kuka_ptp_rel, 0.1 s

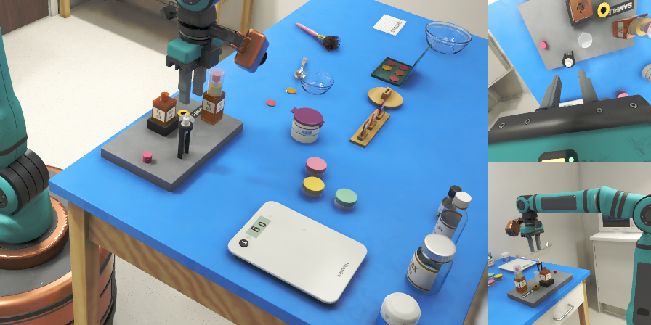R joints -10 -11 98 0 93 10, 528 80 181, 0 0 -100, 0 100 0, 31. Camera 1131 -773 845, -38 69 -62, 82 56 13

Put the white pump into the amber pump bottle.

PTP_REL {A1 0.04, A2 -0.30, A3 1.43, A4 0.00, A5 -1.12, A6 -0.04}
